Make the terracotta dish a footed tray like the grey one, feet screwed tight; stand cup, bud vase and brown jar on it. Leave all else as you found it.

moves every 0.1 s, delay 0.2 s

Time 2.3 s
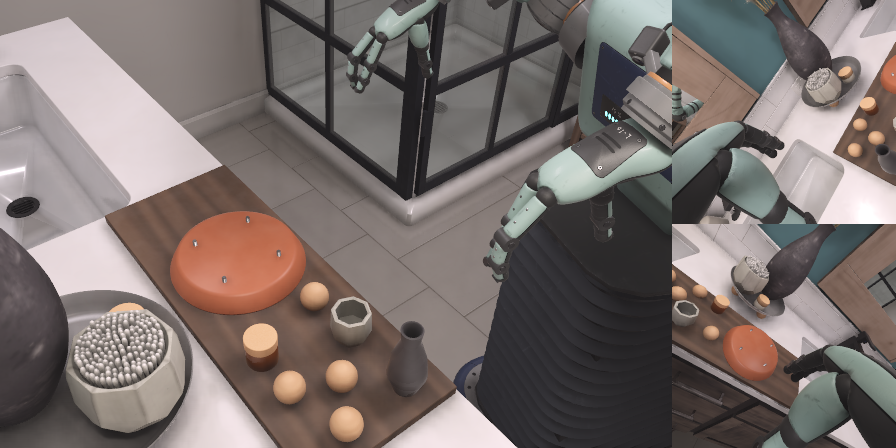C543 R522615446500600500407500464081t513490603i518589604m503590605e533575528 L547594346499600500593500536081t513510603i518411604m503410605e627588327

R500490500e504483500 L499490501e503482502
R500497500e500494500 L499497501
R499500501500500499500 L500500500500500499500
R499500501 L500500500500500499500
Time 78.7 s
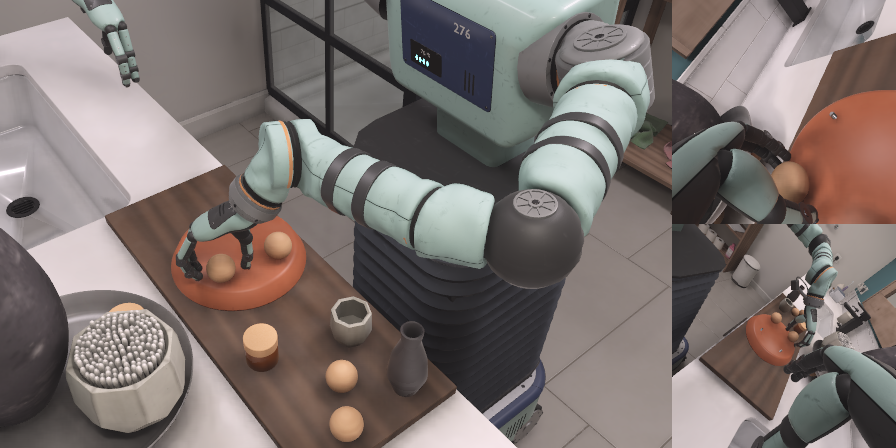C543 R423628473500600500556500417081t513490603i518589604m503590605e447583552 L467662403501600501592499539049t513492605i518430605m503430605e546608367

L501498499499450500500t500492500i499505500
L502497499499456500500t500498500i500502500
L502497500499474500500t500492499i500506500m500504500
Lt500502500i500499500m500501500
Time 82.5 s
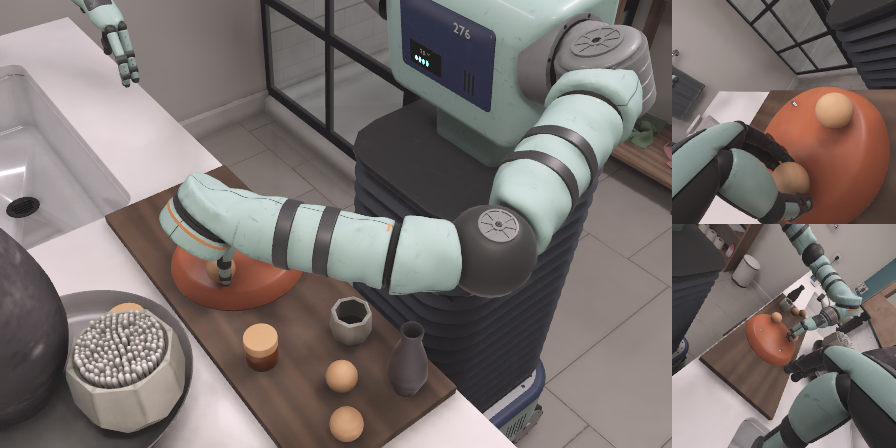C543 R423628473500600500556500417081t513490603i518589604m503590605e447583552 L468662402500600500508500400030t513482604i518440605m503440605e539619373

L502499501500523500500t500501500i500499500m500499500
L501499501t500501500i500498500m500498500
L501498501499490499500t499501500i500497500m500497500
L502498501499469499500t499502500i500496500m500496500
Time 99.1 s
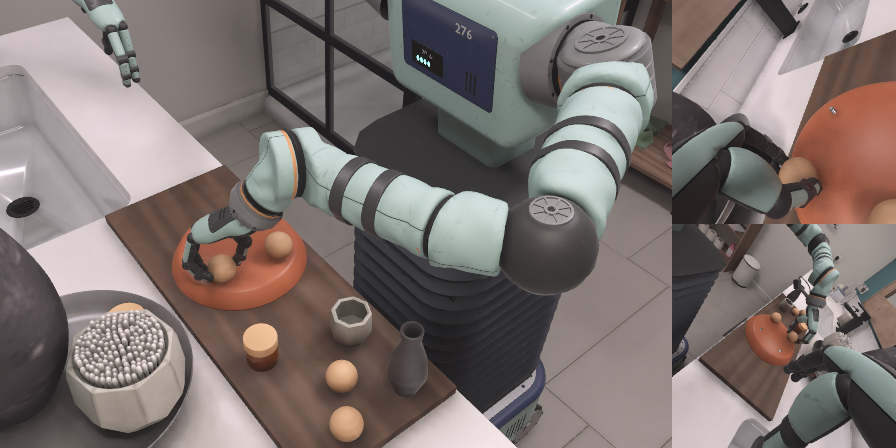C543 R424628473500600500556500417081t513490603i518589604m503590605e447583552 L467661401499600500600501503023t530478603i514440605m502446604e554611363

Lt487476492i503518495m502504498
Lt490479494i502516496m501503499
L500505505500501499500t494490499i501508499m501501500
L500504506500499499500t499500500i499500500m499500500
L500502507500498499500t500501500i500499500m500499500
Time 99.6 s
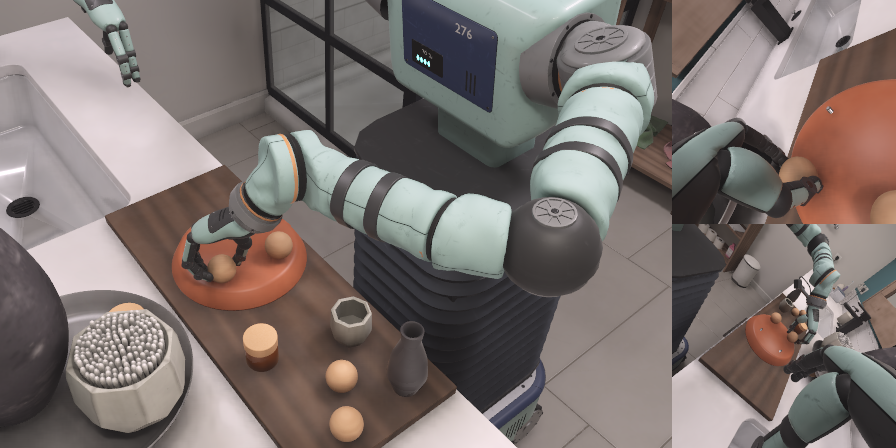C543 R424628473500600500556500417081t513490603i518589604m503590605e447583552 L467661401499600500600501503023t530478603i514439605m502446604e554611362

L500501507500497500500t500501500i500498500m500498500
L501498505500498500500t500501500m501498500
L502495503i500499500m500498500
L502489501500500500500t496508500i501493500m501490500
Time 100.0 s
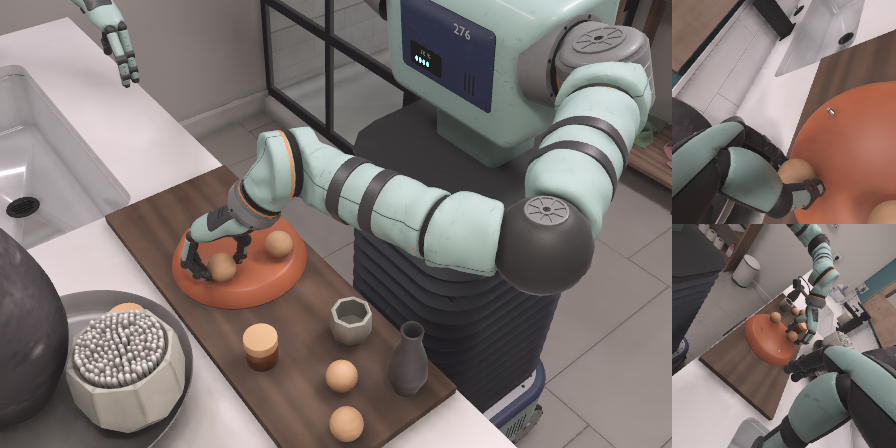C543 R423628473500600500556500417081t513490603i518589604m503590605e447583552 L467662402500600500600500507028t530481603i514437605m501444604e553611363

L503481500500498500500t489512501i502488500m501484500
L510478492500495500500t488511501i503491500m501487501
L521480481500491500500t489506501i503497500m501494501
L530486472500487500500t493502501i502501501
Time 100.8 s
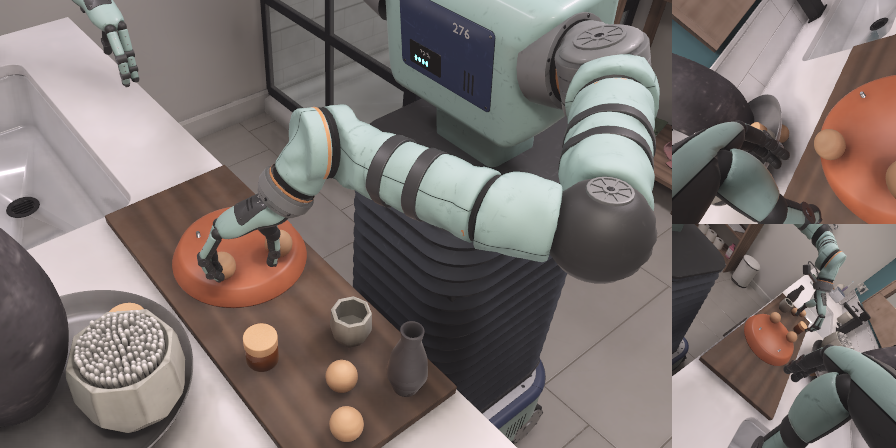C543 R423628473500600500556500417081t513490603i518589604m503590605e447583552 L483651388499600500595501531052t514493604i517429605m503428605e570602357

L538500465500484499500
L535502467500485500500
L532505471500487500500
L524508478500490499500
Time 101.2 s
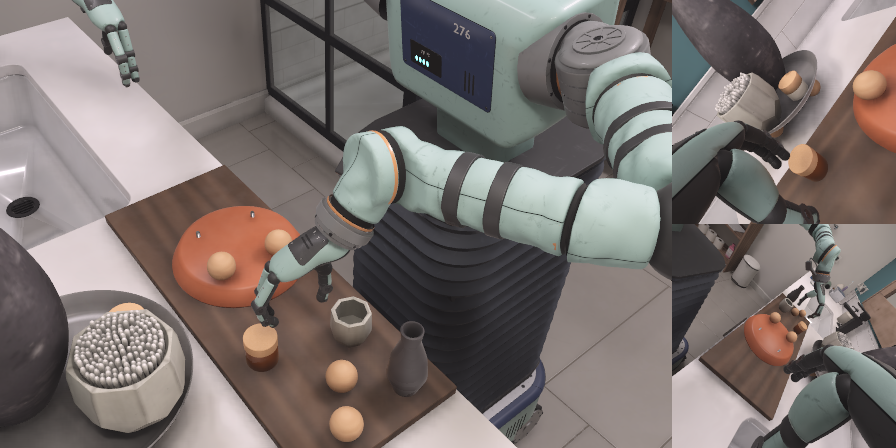C543 R423628473500600500556500417081t513490603i518589604m503590605e447583552 L499652373499600500585501552052t513493604i517429605m503428605e588598356

L515511486500494499500
L508509493500497499500
hold
L501500501499499500500
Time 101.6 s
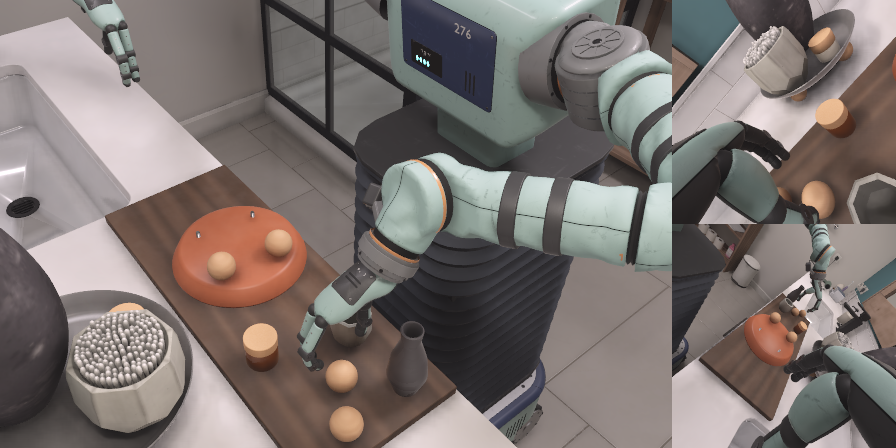C543 R423628473500600500556500417081t513490603i518589604m503590605e447583552 L506656366500600500579500561052t513493604i517429605m503428605e595599356

hold
L501499501500500500500
hold
hold
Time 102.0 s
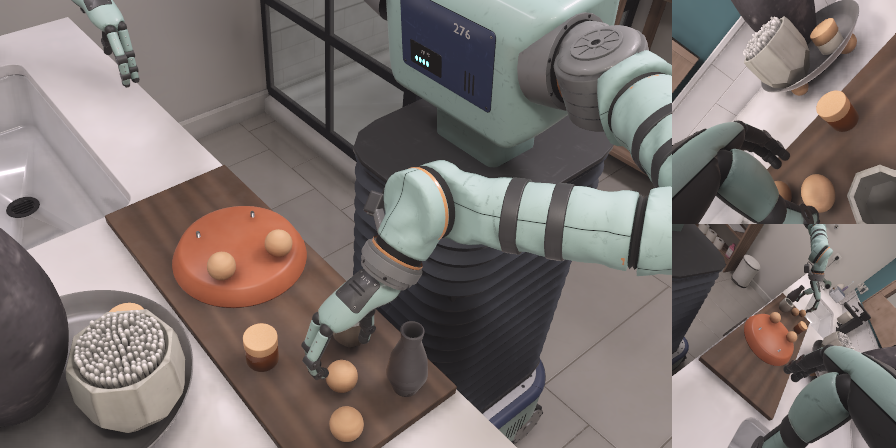C543 R423628473500600500556500417081t513490603i518589604m503590605e447583552 L507657366500600500579500562052t513493604i517429605m503428605e595599356

L501503500
L500511500
L500516500
L501518500t500499500i500501500
L501517500t500494500i500507500m500506500e496507499
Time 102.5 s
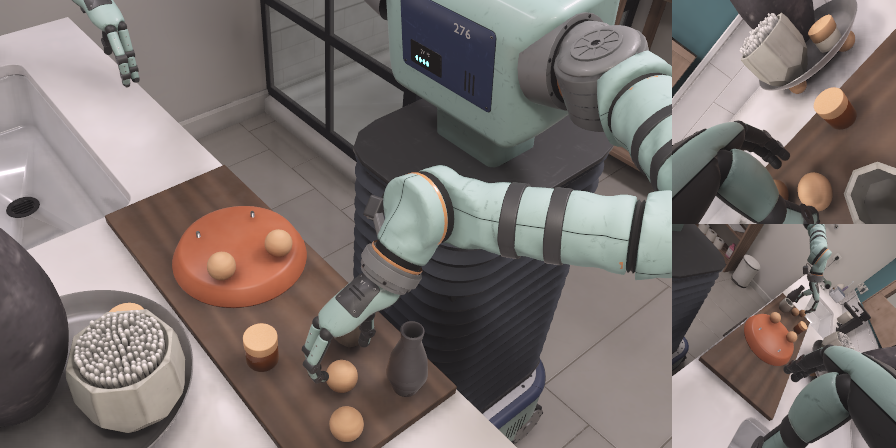C543 R423628473500600500556500417081t513490603i518589604m503590605e447583552 L506660366500600500579500562052t513493604i517429605m503428605e594601356

L501514501t500488500i500512500m500512500
L501509501t500489500m500512500
Lt500491499i500505500m500502500
Lt501481496i500511498m500503499
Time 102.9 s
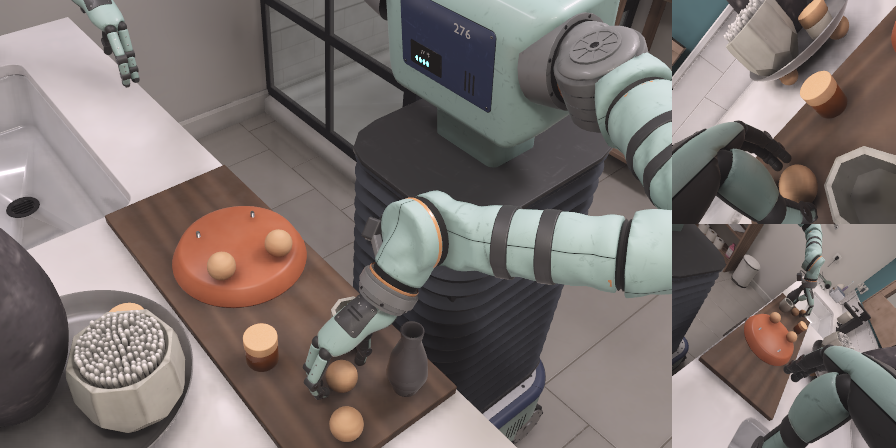C543 R423628473500600500556500417081t513490603i518589604m503590605e447583552 L506668366500600500579500562036t513486605i517437605m503436605e593604356

Lt502471491i500518495m501507497
Li499519494m501509497
Lt503471489i499522493m501512496
Lt503473490m500512497
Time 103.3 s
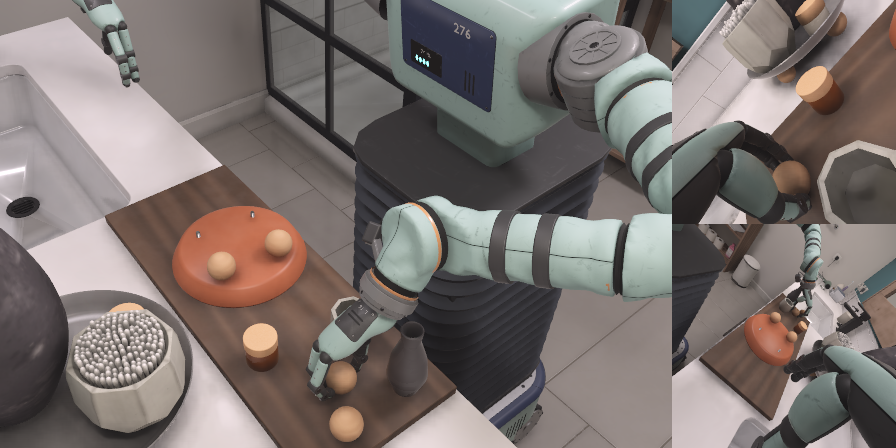C543 R423628473500600500556500417081t513490603i518589604m503590605e447583552 L506668366500600500579500562030t513481604i518439605m504438605e593604356

L501491501t503474491i499520494m500511497
L501481501t503475492i499519495
L499470505500498500500t503477493i499516496m500509498
L496461512500495500500t502480494i500514496m500507498
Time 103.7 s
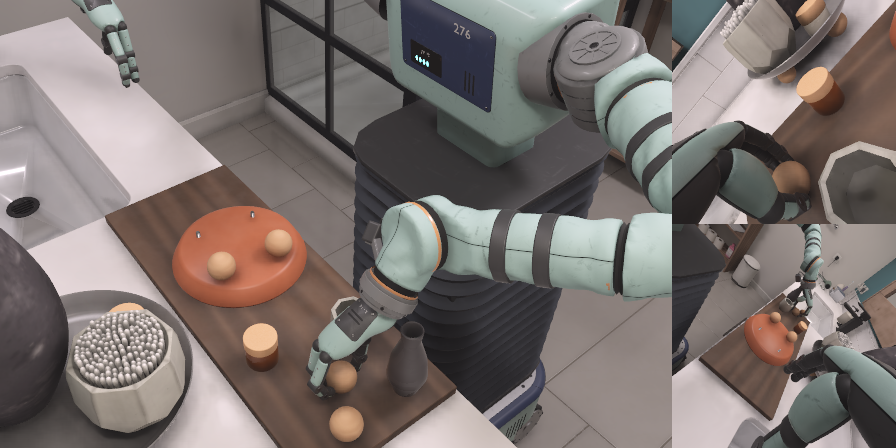C543 R423628473500600500556500417081t513490603i518589604m503590605e447583552 L506666366500600500579500562030t513481604i518440605m503439605e594602356

L490464524500493500500t501483495i499512497m501506498
L483476537500490500500t501485497i499511498m501505499
L479487545500489500500t501486497i499510498
L478494548500489500500t501485497i500511498
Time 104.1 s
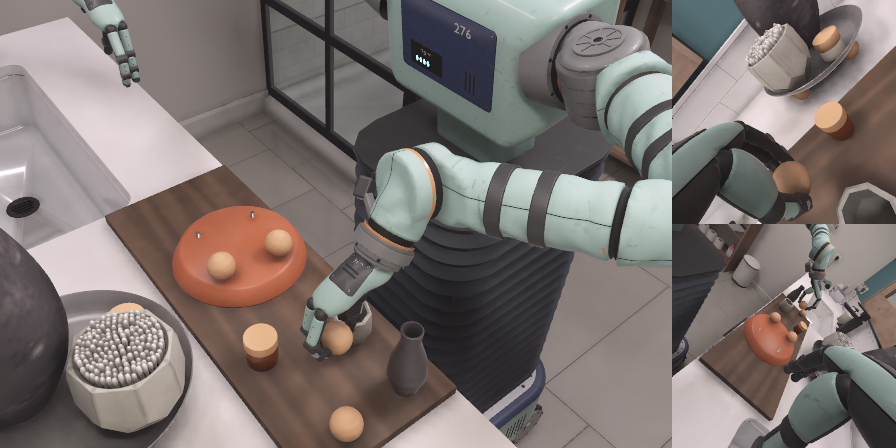C543 R424628473500600500556500417081t513490603i518589604m503590605e447583552 L502651376500600500572500570031t513482604i518440605m503439605e584597356

L479496548500488500500e436487517
L479496548500488500500
L479495549500488500500
L479496548501488501500
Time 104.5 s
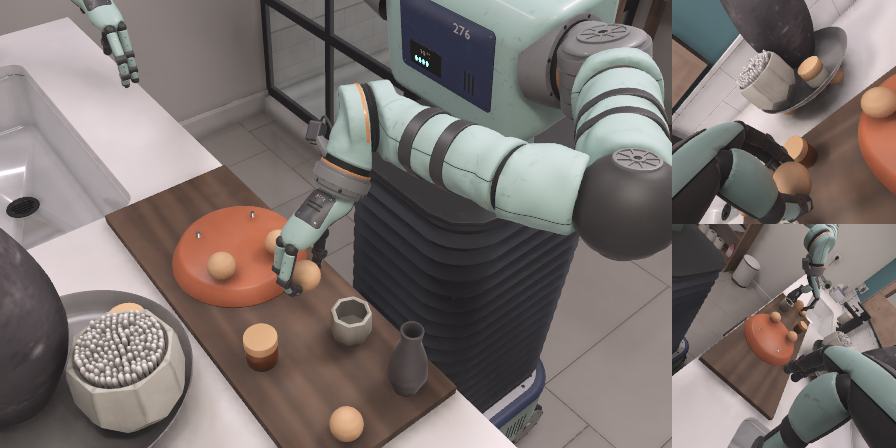C543 R423628473500600500556500417081t513490603i518589604m503590605e447583552 L493649394500600500560500580031t513483605i518440605m503439605e556591363

L479496548501488501500
L479496548500488500500
Re499500498 L480499546500489500500t501485497i499509498m500504499e461473556
L482503541501490501500e471466562
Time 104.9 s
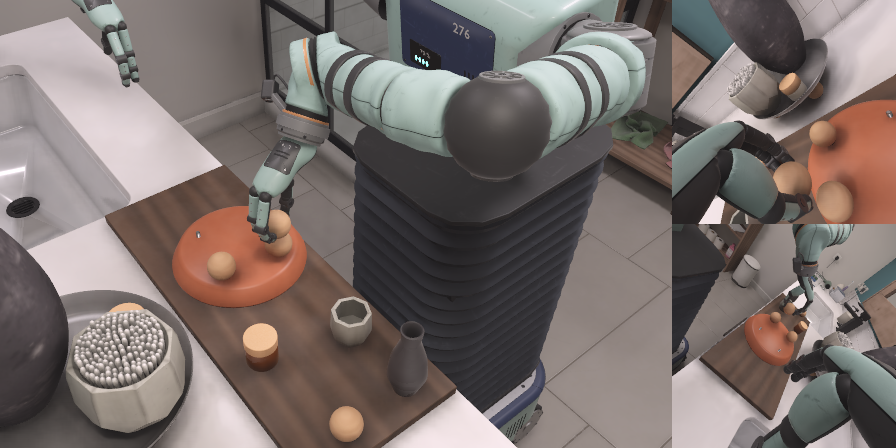C543 R423628474500600500556500417081t513490603i518589604m503590605e447583552 L482648416500600500544500590031t513483605i518440606m503439605e532582382

L487505531501492501500t501486497e481474553
L493508519501494501500e488488537
L498507509e493497520
L500503502500499500500
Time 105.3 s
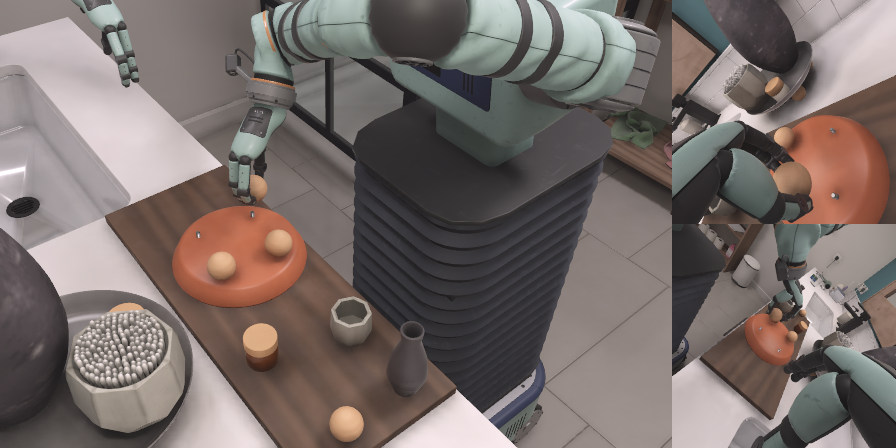C543 R423628474500600500556500417081t513490603i518589604m503590605e447583552 L474651432500600499531500595031t513483605i518440605m503439605e523571405

L501499499500500500500t501485497i499510498
hold
hold
hold
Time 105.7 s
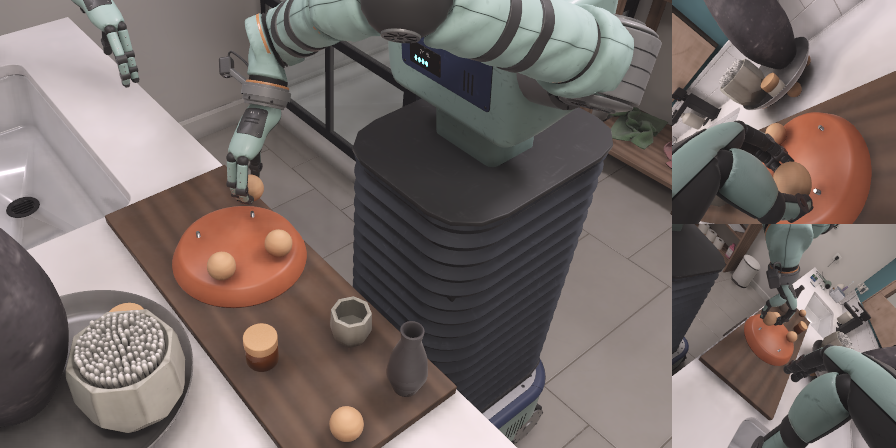C543 R423628473500600500556500417081t513490603i518589604m503590605e447583552 L474653433500600500529500596031t513483605i517440606m503439605e522570407

L501506500
L501512500e495507504
L501512500e496505504
L501508499e496506503
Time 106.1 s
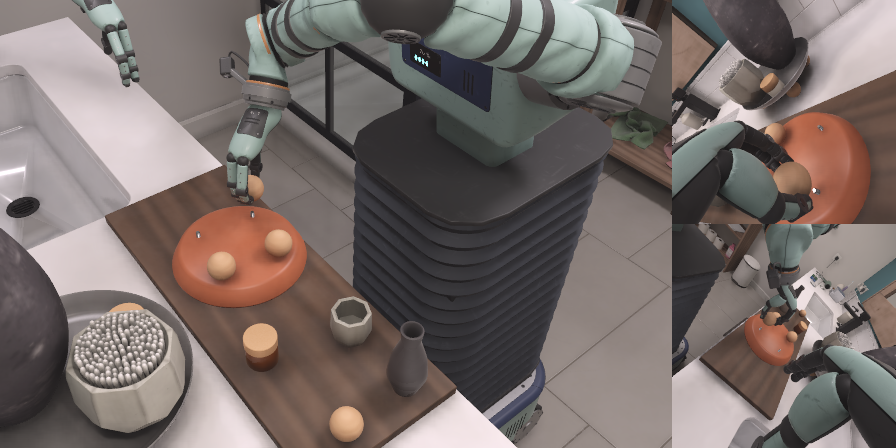C543 R423628474500600500556500417081t513490603i518589604m503590605e447583552 L474656433500600500529500596031t513483605i517440606m503439605e521572408

L502504500e498503502
hold
hold
hold
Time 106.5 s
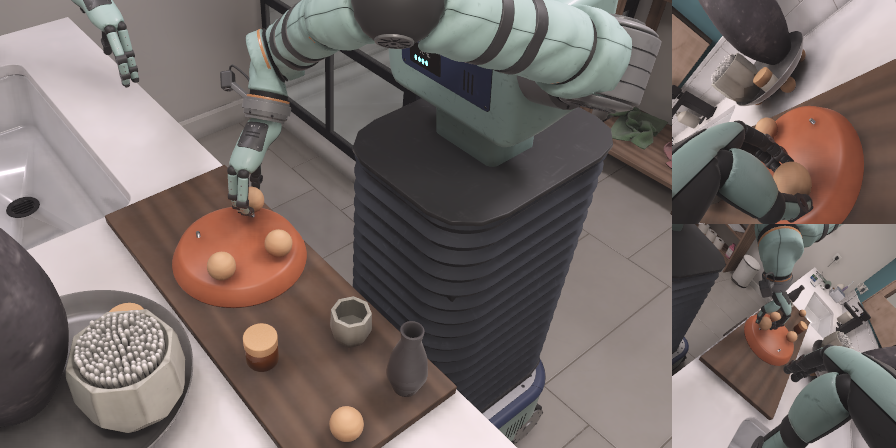C543 R423628474500600500556500417081t513490603i518589604m503590605e447583552 L474658433500600500529500596031t513483605i517440606m503439605e520572409

hold
L501499499
L501500499
L501501499
L501501499
L501501500
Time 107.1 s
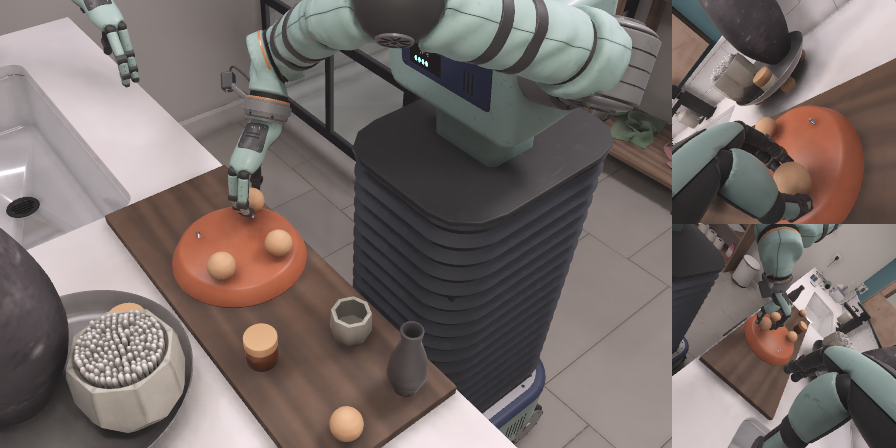C543 R423628474500600500556500417081t513490603i518589604m503590605e447583552 L474659433500600500529500596031t513483605i517440606m503439605e520573409

L502501500
L502501500
L502502500
L501502500
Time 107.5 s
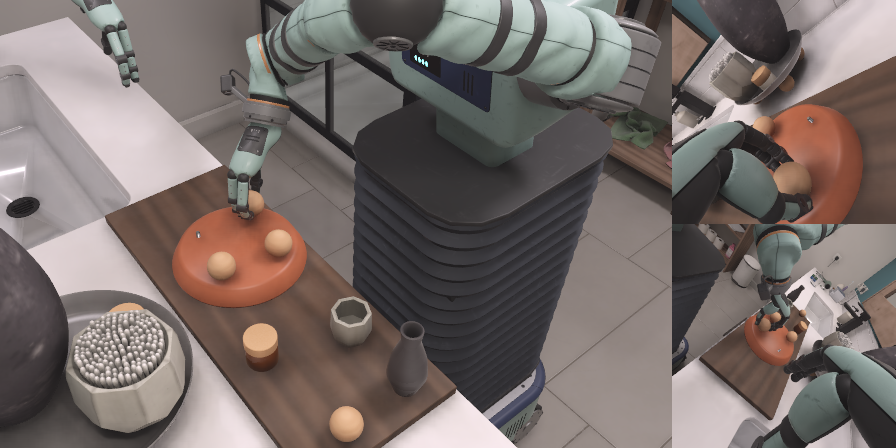C543 R423628474500600500556500417081t513490603i518589604m503590605e447583552 L474660433500600500529500596031t513483605i517440606m503439605e520574409

L501501500
Lt500486497
hold
hold
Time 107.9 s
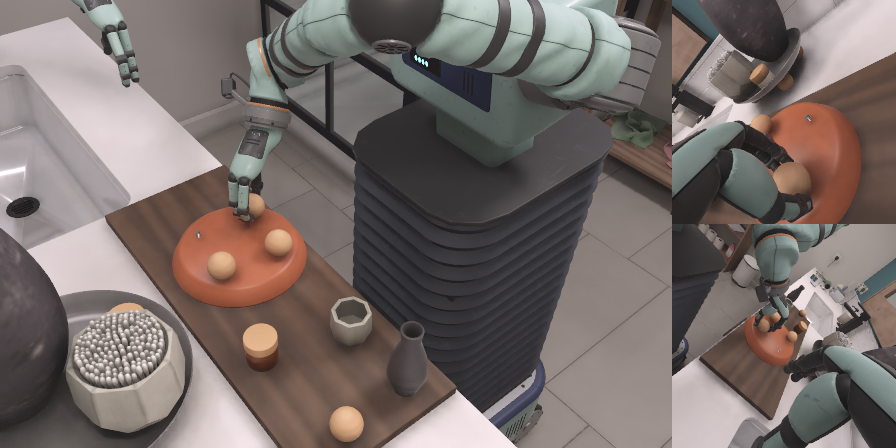C543 R423628474500600500556500417081t513490603i518589604m503590605e447583552 L474661433500600500529500596031t513483605i517440606m503439605e520574409

L502499500500512500500
L502500500500525500500
L502500500500537500500
L502500500500547500500
L502500501501551500500
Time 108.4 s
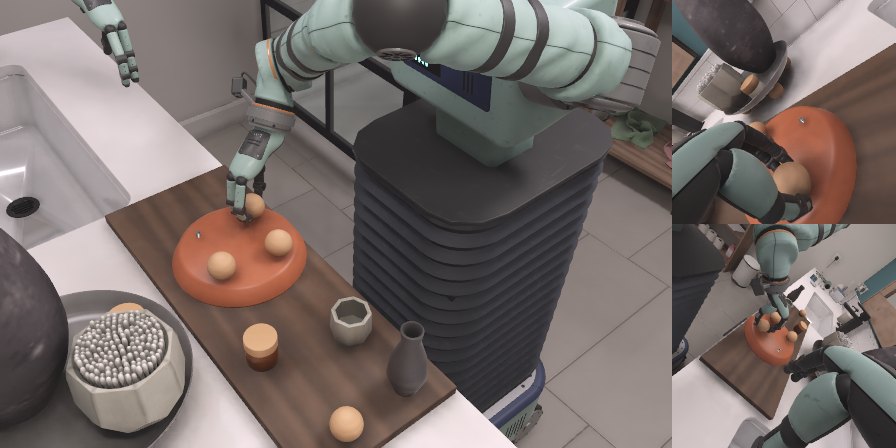C543 R423628474500600500556500417081t513490603i518589604m503590605e447583552 L474661433500600499560501580031t513483605i517440606m503439605e523576400

L502500500501551500500e526524452
L502500500500551500500
L502499500500552500500
L503500500500551500500e524507475
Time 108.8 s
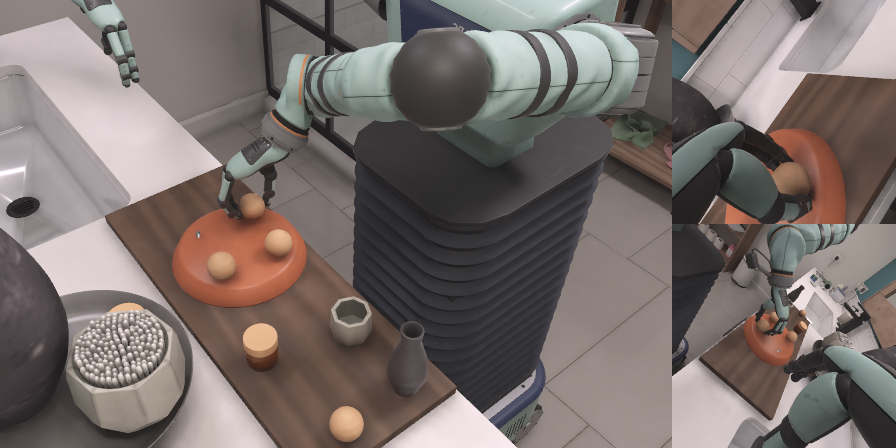C543 R423628473500600500556500417081t513490603i518589604m503590605e447583552 L474661433500600500597500525031t513482604i517440606m503439605e534585380

L503501500501549499500e514494490
L502500499501544500500
L501499499501539501500t501485497i500512497m501506499e504516492
L500499499500538501500
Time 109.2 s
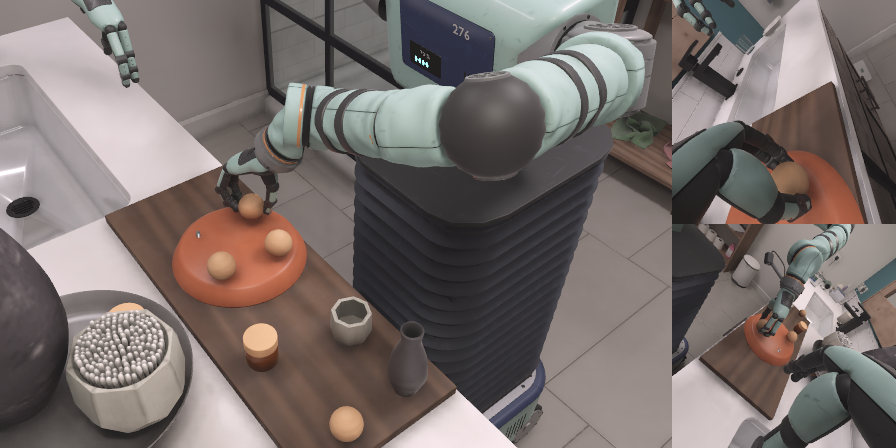C543 R423628474500600500556500417081t513490603i518589604m503590605e447583552 L474661433501600499584499445030t513482604i517440606m503438605e540584374

L501499499501543500500i500511497
L501499499501549499500i500510497
L501499499501552499500
L502499500501550500500t500490498i500507498m500503499
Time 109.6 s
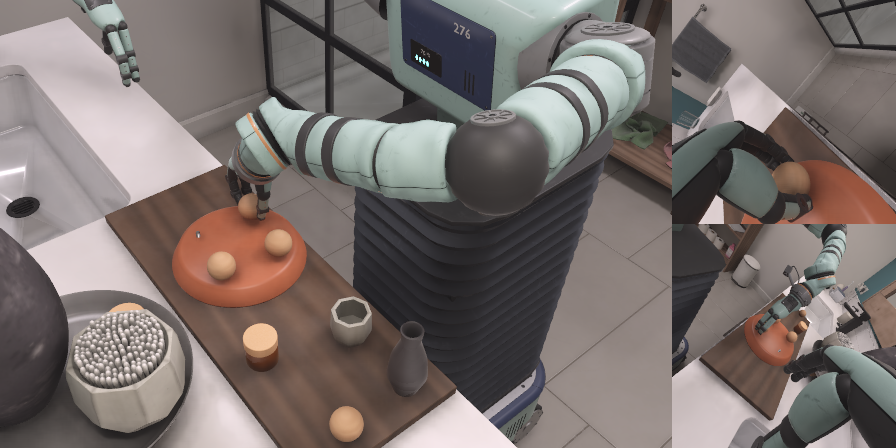C543 R423628474500600500556500417081t513490603i518589604m503590605e447583552 L474661433500600499542499409030t513482605i518440605m504439606e539601372

L502499500501541500500t500497500i500502500m500501500
L501499500500530500500t500501500i500499500m500499500
L502499501500516500500t500501500i500498500m500498500e489508512
L502498501500500500500t499501500i500498500m500498500
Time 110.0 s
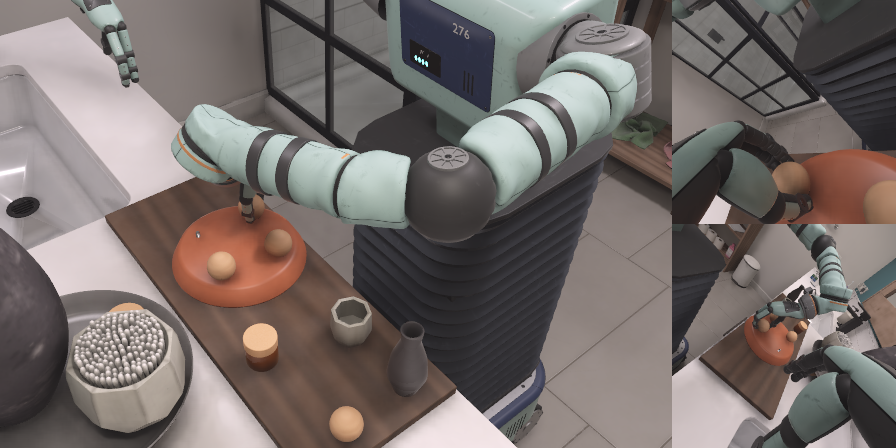C543 R423628474500600500556500417081t513490603i518589604m503590605e447583552 L474661432500600500472500404032t514484605i518439605m504439606e530609380

L502498500500479500500t499501500i500497500m500497500
L501499500500461500500t499505500i500494500m500494500
L501499501500451500500t499508499i500492500m500493499
L501498501500448500500t499506500i500494500m500495500
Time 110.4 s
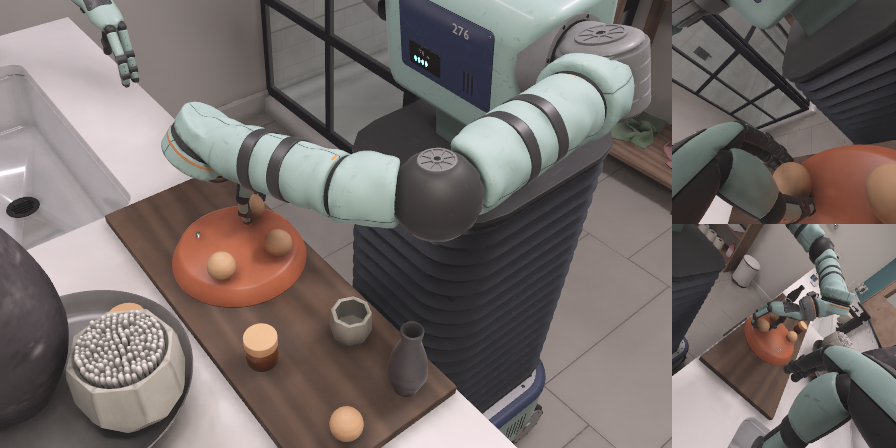C543 R423628474500600500556500417081t513490603i518589604m503590605e447583552 L474662433500600500499500400039t514487605i518436605m504435606e535609375

L501498500500449500500t500502500
L501498500500451501500m500499500
L501498501500454501500
L501498501501456500500
